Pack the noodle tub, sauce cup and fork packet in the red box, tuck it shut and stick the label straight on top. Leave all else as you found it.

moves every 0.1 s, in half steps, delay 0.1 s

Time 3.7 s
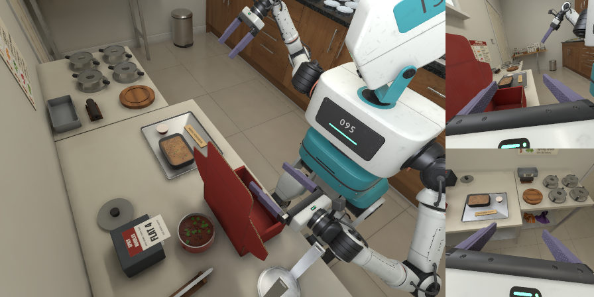C549 R513635507436573476470505595128e599647520 L546656364441507580581506559128e650688301

hold
B495500496
B483500486
B472501477
R506500505 B470501475
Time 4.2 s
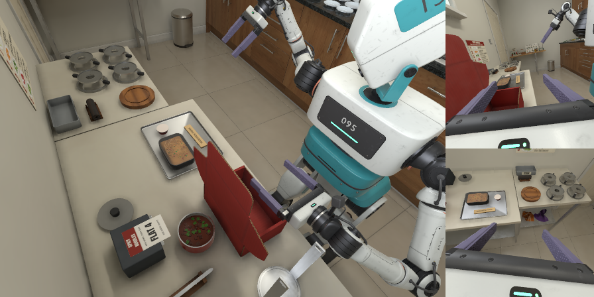C549 R519635512436573478473505596128e603647522 L548656369443507582582505556128e651688302

B480500483
R497500497
hold
hold
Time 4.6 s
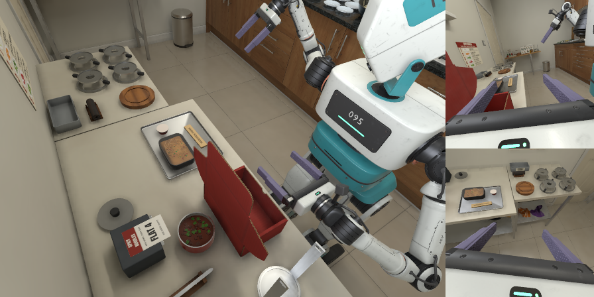C549 R530635520434573481477505597128e617647528 L553656376446507584584505553128e653688306

hold
hold
hold
R481510466502484499500 L501486475493490490493
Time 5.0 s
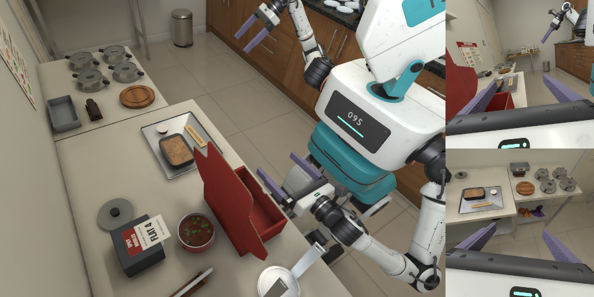C549 R530635520435573481477505597128e617647528 L553656376446507584584505553128e653688306

R461522433506468498500 L501470449485482479486
R453526422506462498500 L500466439482480476500
R456524424506462498500e455496510 L500466439484478476478
R458524423506464500500e448496508 L503466441484478476500
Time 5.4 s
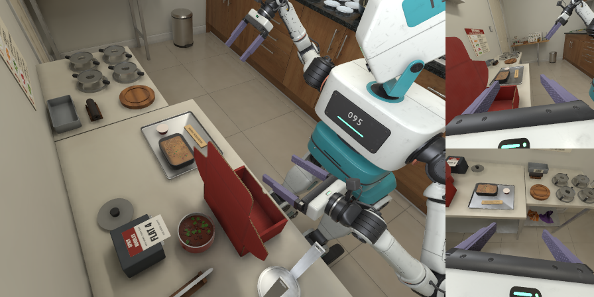C549 R522640507441575469455502589128e611647530 L553650365438524575577500563106e653679295

R456524424506464500500 L502468439482480476493
R456524424504464499500 L502468439482480476500
R458524425504462499500 L502466439484478476493
R458524425506462500500 L504466438484478476500
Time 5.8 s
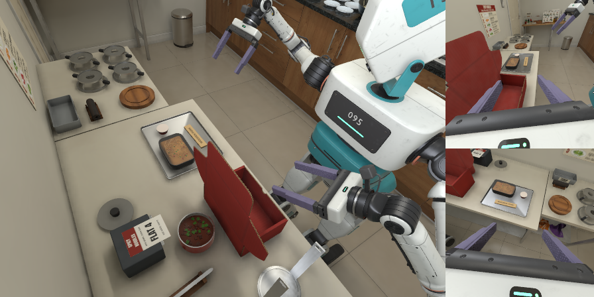C549 R512645489453577457432499573128e600644531 L554642351434545560565496576092e648664284

R456524426506464500497e435476501 L505466440484480476492
R459524427506464498500e430476496 L505466440482480476500
R459524427504464499500 L505466440482480476493
R459524427504464501500 L506466438482478476500
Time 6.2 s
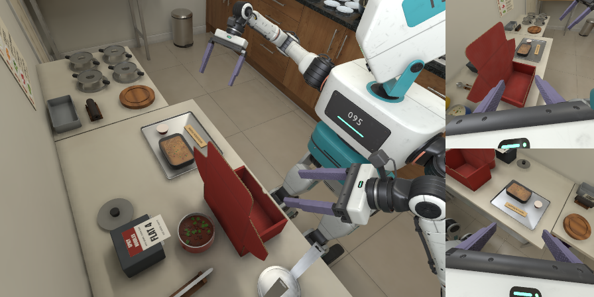C549 R501651471469580448412497547125e581636531 L555633336436566540549495587077e639643278

R457524427506464500500 L508466437482478476493
R457524427506464498500 L508464439483480478500
R457526429506464498500 L508466443485482477500e483426499
R459524429506464500500 L504480465491488486500e497448497
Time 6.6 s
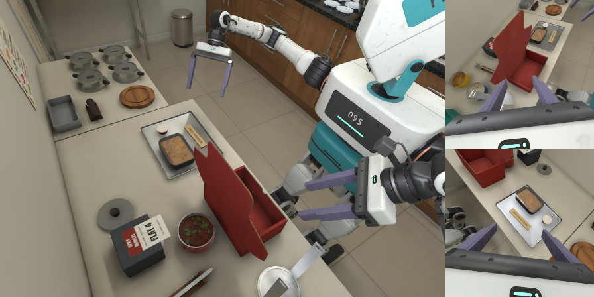C549 R493656456484582446403497523125e568629527 L557627324443579523536499593070e634632278

R459524429504464501500 L502492487497494497500
R457524429504464501500 L499500498
R458524431506464500500
R458524431506464500500
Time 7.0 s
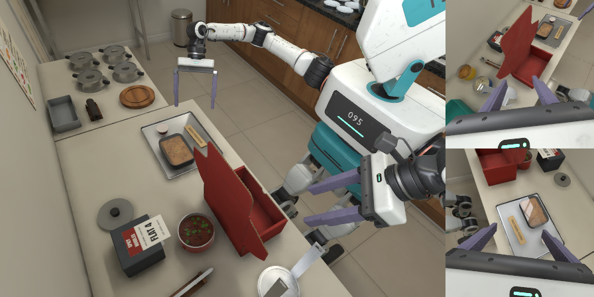C549 R484662440500585447400497494125e549621516 L557625321446582519532500595070e634625277

R458524431506464500500
R458524431506464500500
R459524433506466500500e434486386
R460522439504468501500e448488384
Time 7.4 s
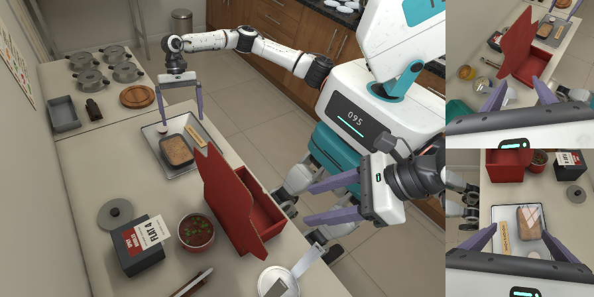C549 R474668423518587455407499463125e528617489 L557625321446582519532500595070e634625277

R462518445504472501500
R471516459504478501500
R485508479
hold
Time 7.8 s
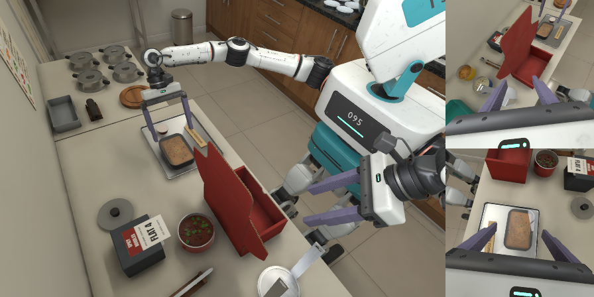C549 R468671414525588460415501448125e522617467 L557625321446582519532500595070e634625277

R499498502499502502497
hold
R500500500500500500500
hold
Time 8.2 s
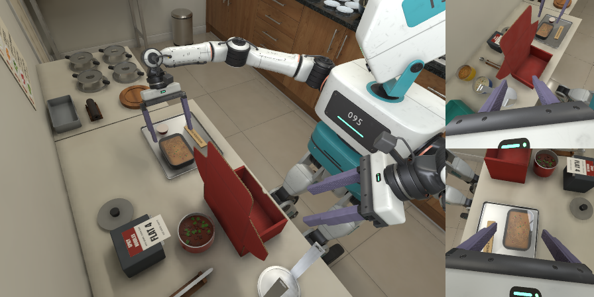C549 R468671414524588460414500449125e522617468 L557625321446582519532500595070e634625277

hold
hold
hold
R502534499500498500500
R505566496500496500500
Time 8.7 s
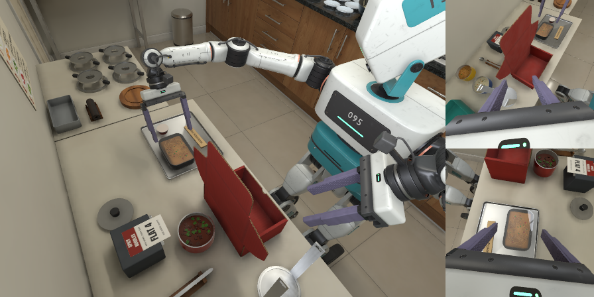C549 R468674414524588460415500448122e522618468 L557625321446582519532500595070e634625277

R508570493
R509558489
R510546484
R509538483500500500474
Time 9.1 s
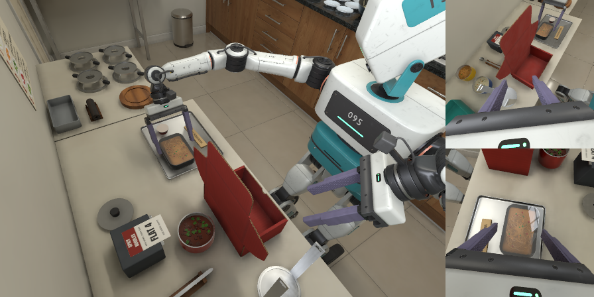C549 R470688412525588460415500447122e522624470 L557625321446582519532500595070e634625277

R507524489
R503510495
hold
hold
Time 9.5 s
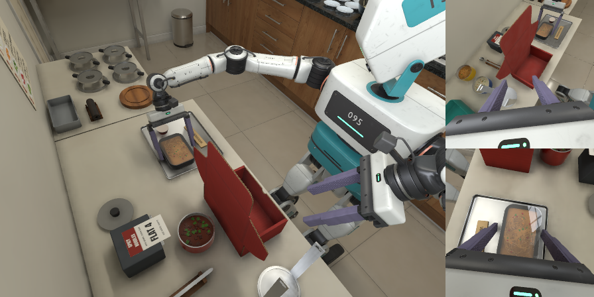C549 R471691410525588460415500447115e522625470 L557625321446582519532500595070e634625277

hold
hold
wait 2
R504464501
R512430498
